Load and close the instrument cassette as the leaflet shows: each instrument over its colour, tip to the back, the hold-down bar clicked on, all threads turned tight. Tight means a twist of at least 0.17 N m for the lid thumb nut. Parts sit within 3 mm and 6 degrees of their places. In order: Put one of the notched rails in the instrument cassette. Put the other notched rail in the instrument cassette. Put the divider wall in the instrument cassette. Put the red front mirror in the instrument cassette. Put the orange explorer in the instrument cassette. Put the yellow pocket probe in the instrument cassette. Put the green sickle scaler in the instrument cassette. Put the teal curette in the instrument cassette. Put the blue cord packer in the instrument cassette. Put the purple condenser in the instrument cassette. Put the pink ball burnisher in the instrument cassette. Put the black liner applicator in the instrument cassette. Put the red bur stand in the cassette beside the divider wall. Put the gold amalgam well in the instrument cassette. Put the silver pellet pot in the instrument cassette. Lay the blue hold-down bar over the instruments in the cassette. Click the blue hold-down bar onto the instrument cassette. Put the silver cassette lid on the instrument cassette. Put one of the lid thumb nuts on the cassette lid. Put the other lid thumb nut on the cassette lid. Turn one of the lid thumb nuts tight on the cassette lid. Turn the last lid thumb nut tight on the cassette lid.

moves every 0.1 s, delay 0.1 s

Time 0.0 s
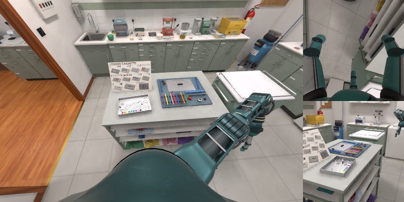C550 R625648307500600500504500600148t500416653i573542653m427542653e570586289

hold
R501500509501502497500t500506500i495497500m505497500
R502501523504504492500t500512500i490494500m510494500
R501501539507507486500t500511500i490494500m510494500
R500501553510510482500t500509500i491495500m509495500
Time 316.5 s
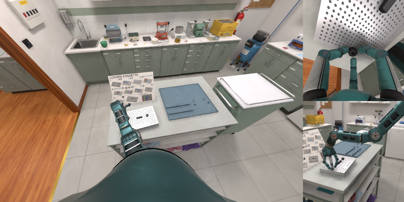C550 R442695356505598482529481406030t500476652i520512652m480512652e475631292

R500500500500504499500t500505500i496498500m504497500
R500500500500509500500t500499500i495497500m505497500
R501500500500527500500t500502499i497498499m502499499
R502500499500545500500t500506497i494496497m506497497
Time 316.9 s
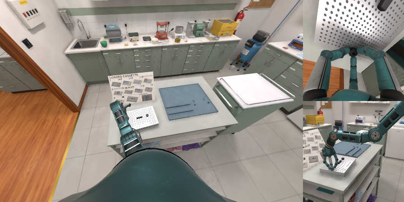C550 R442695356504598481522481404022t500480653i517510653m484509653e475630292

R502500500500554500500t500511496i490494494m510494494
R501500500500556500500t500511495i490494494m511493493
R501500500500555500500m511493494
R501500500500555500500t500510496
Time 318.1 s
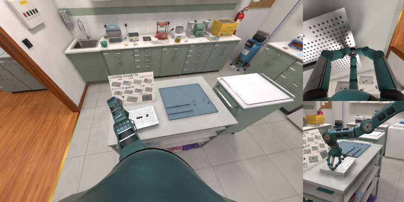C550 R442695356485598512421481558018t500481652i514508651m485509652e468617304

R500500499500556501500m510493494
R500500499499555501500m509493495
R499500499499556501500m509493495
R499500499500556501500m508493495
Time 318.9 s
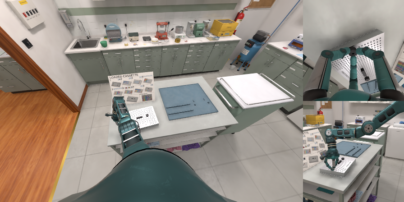C551 R442695355516598513573480566017t500481652i514508651m487508651e474623300

R500500501501556501500i492494496m507494496
R500501501501555501500i492494496m506494496
R500501501501555501500t500511495i493494496m506494497
R500500501501556501500i493494496m506494497
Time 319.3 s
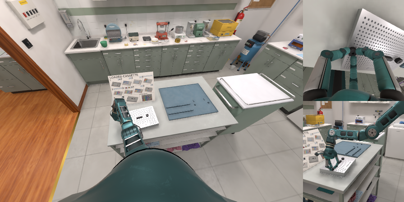C551 R442695356521598499598479500016t500481652i513508651m487507650e476627297

R500500501501556501500i494494496m505494497
R500501501501552501500i494494497m505493497
R500500501502532500500i494494497m505493497
R500500501502511500500i494494497m505493497
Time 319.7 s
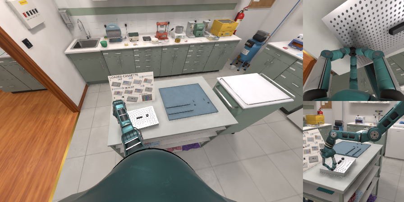C550 R442695356512598484563480425016t500481652i513508651m487508651e476630293

Ri494494496m505493496
Ri494494496m505493496
Ri495494496m505493496
Ri496494497m504493497
Rt500506498i498497499m502497499
R500499500500499500500t500499500i499500500m501500500
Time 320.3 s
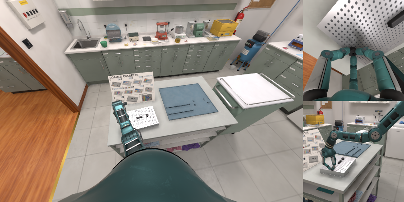C550 R441695356512598485560481422016t500481652i513508651m487508650e476630293

R500499500501495501500i501500500m499500500
R500500500502489502500t500498500i501501500m499501500
R500501499502477502500t500498500i502501500m498501500
R500501499501461502500t500497500i502501500m498501500
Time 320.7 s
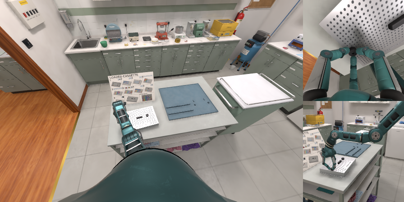C550 R441695356512599488570483430020t500479653i515509651m485508651e477632292

R500501499501451503500i503501500m498501500
R500501500501448504500
R501501500500448504500i502501500m498501500
R500500500500448503500m498501501
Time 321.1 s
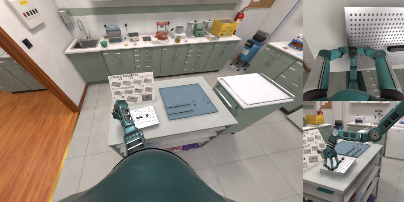C550 R442695355513599499599487494025t500476653i517510651m483510651e479629296

R500500500499448503500i502501501m498501501
R501501500498448503500m498501501
R500500500498459503500i502501501m498501501
R500499500499481502500
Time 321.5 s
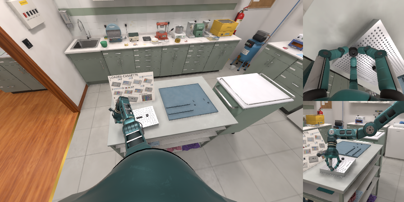C550 R442696356507600505580491559028t500476653i519511652m482511652e476621304

R500499500499495500500
Rm499501500
hold
hold
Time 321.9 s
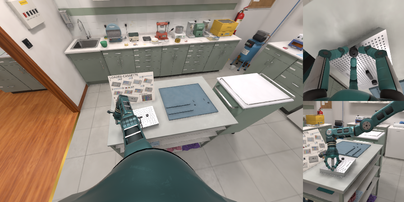C550 R441695355505600505569493572030t500476653i520511652m480511652e475617307

hold
hold
R500500502
hold
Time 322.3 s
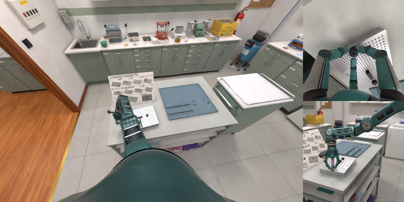C550 R441695355505600505569493572030t500476653i520512652m480512652e475617307

hold
hold
R500501499500501500500t500505500i496498500m504498500
R500501499500503500500
R500501499501504500500t500505500i496498500m504498500
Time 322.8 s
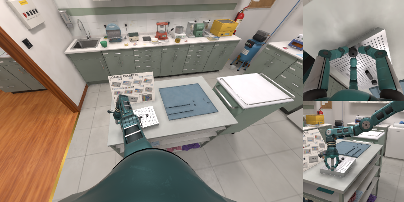C550 R441695356505600505570493572029t500477653i520511652m480512652e475616308

R500500500501509500500t500505500i496498500m504497500
R500500500500527500500t500501500i499500500m504497500
R501500501500545500500t500506497i493496496m507496496
R501501500500553500500t500511494i486492492m514492492
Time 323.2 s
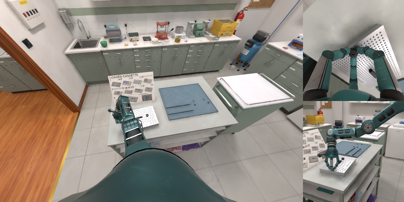C550 R441696356506600504583492555021t500482653i517510653m483510653e477621304

R500501500500555500500t500516491i481489488m518489488
R500500500501555500500t500516492i482490490m517490490
R500500500501555500500i483490490
R500499500501554500500t500515493
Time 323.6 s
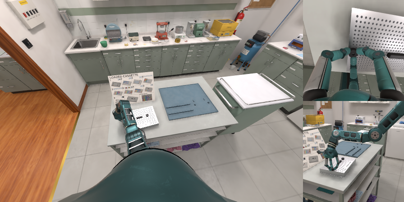C551 R442696356508600498597492478018t500482652i515509651m485509652e480632292

R500499501501551500500
R500499501501532500500
R500499501501511500500
hold
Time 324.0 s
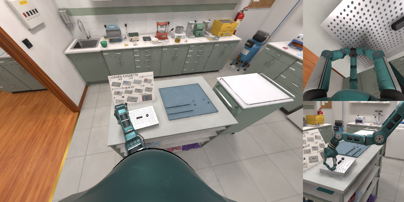C550 R442696356504600494562493422018t500482652i515509651m485509652e480636286

hold
R500498501500499500500t500508497i492495496m509495496
R500498500500497500500t500499500i499500500m501500500
R500498501500492500500i501500500m499500500
R500499500500484500500t500499500i501501500m499501500
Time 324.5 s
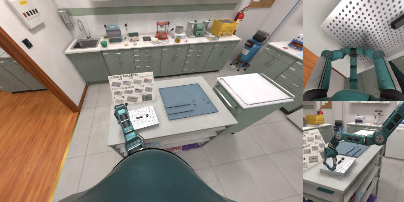C550 R442696356504600494562493422020t500481653i516509652m485509652e480636286

R500499500500469499500t500498499i501501499m499501499
R500500499500455499500i502501499m498501499
R500500499499449500500t500497499
R500501500499448500500t500498500
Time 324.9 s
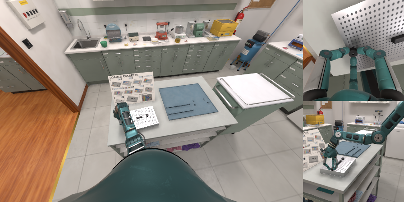C550 R442695356507600497589492456024t500479652i517510651m483510652e480634289

R500500501500448501500i502501501m498501501
R500500500500448501500
R500500500499447500500
R500500500499451500500m499501500
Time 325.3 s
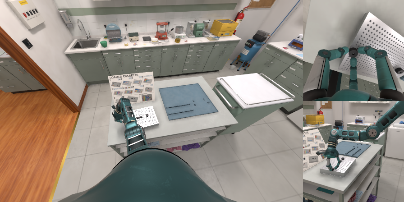C550 R441696356507600503594492532029t500477652i519511652m481511652e479626299

R500499500500470500500i501501500
R500499499500490500500
hold
hold
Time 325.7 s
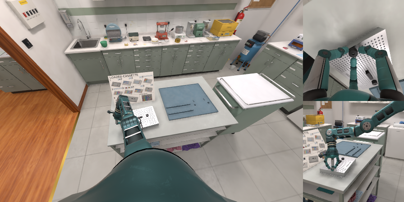C551 R442696355505600505569492572030t500477652i520512652m480512652e475617306

R500500500500500500500
hold
Rt500504500i496498500m504498500
R500500501500502500500
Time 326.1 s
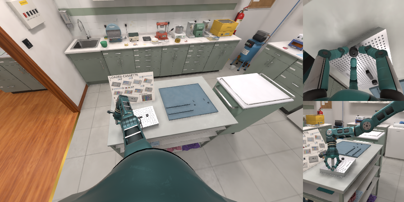C550 R442696355505600505569493572030t500477652i521512652m480512652e475617307

R500500501500504500500m504498500
R500500500500505500500t500504500i496498500m504498500
R500500500500517500500i496498500m504498500
R500501501500537500500t500499500i499499500m501500500
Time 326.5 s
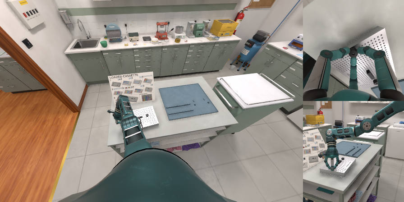C550 R441696356505600505573493568022t500481652i517510652m483510653e475618307

R500501501500550500500t500504498i494496497m507496496
R500501500500554500500t500511495i487493493m515492492
R500500500501555500500t500516492i483490489m519489488
R500500500501555500500t500515493
